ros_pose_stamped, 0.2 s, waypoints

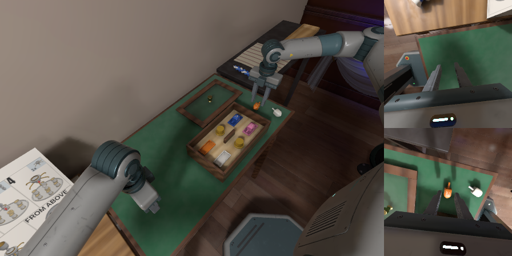R 547 -368 50, 0 0 -100, -99 -17 0, 42. L 468 298 132, 0 0 -100, 100 9 0, 42. Base. Camera 229 284 702, 50 -37 -78, -66 -75 -7
right_pose: {position: {x: 0.5470, y: -0.3684, z: 0.0502}, orientation: {x: -0.765, y: 0.644, z: 0.000, w: 0.001}}
right_gripper: {position: 0.0417}
left_pose: {position: {x: 0.4682, y: 0.2976, z: 0.1321}, orientation: {x: -0.676, y: -0.737, z: 0.000, w: 0.001}}
left_gripper: {position: 0.0416}
base: {forward: 0.0000, left: 0.0000, turn_left: 0.000}

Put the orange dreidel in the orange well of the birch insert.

right_pose: {position: {x: 0.5469, y: -0.3684, z: 0.0224}, orientation: {x: -0.764, y: 0.645, z: 0.001, w: 0.003}}
left_pose: {position: {x: 0.4680, y: 0.2977, z: 0.1319}, orientation: {x: -0.676, y: -0.737, z: 0.002, w: 0.002}}
base: {forward: 0.0003, left: 0.0002, turn_left: 0.000}
